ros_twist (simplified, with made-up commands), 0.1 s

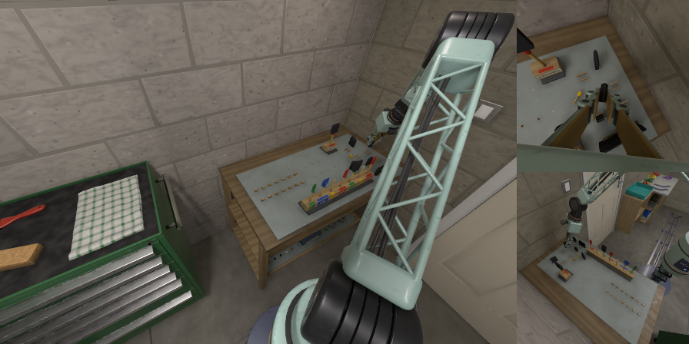R 592 -919 156, 35 -24 -90, -52 -85 2, 16. Base. Camera 52 171 860, 63 -34 -70, -48 -88 0

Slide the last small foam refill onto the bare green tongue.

twist: {linear: {x: -0.044, y: 0.190, z: 0.113}, angular: {x: -0.03, y: 0.00, z: 0.75}}
gripper: {position: 0.000}
cmd_vel: {linear: {x: 0.000, y: 0.000}, angular: {z: 0.00}}
